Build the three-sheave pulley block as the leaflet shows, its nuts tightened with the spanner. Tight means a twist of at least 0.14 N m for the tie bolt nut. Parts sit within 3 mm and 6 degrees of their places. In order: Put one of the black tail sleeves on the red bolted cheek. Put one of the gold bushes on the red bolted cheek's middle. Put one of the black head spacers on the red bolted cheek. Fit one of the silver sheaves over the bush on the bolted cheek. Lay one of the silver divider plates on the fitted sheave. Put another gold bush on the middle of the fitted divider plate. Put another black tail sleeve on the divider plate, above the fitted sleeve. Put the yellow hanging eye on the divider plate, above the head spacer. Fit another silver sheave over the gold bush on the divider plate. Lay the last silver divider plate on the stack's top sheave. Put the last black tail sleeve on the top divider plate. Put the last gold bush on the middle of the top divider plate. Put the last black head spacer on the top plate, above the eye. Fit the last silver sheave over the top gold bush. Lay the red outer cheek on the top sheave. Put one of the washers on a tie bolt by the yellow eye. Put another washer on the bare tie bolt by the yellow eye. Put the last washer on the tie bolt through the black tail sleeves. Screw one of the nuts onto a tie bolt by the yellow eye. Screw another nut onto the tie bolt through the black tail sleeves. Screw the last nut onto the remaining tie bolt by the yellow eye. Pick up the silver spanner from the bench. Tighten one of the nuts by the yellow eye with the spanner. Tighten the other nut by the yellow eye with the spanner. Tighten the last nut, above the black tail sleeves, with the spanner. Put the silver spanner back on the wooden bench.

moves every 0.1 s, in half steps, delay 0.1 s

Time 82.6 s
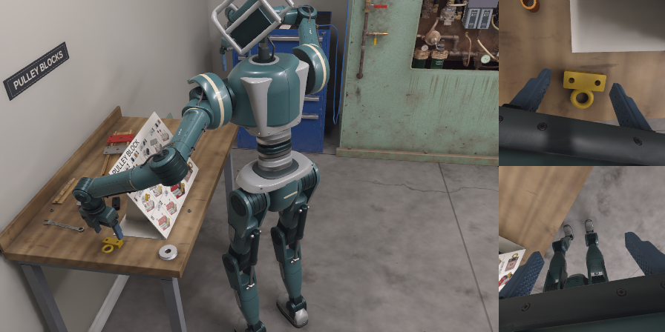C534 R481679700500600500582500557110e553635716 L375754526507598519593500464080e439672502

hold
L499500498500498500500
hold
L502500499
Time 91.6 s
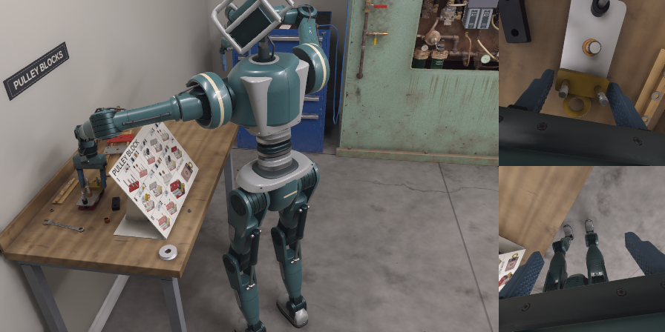C534 R481679700500600500582500557110e553635716 L341754594498598479400500509073e383666554

L498498501e495482510
Re500496500 Le496478514
Re500498500 Le496476516
Le498482513
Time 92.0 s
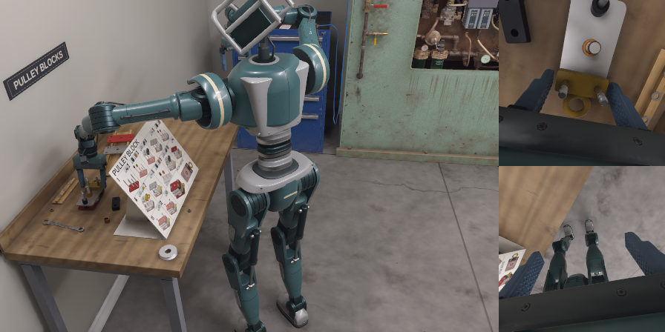C534 R481679699500600500582500557110e553635716 L341755594498598479400500509073e382661557

L500498500
hold
hold
hold
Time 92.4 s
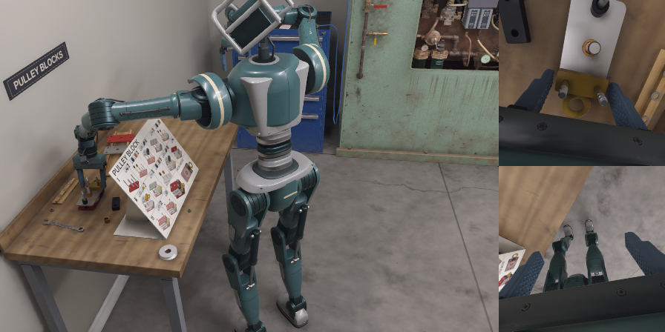C534 R481679700500600500582500557110e553635716 L341754594498598479400500509073e382659558

L500478500
L501452502e508498470
L501424504e512500459
L509414508500502500500e512504459
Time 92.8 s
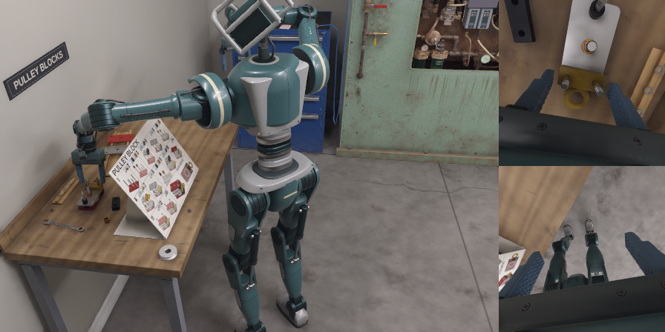C534 R481679700500600500582500557110e553635716 L341748595498598479400500509073e383659555

L526438536502510499500e507500481
L546476563506520498500
L561506582506526498500
L564520585506528498500
